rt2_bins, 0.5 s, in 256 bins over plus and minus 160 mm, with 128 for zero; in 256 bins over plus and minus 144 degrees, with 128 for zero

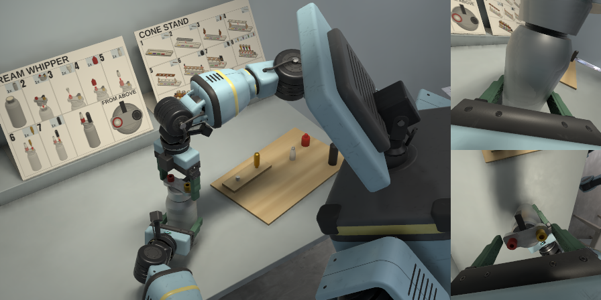R 582 -45 194, 0 1 -100, -94 34 1, 101. L 583 -51 67, 7 -97 -23, -100 -8 0, 76. Base. Camera 24 937 1227, 31 -71 -64, -92 -39 -2

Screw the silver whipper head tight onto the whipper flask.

0 129 128 127 127 127 172 22 128 128 128 128 128 128 101 128 128 128
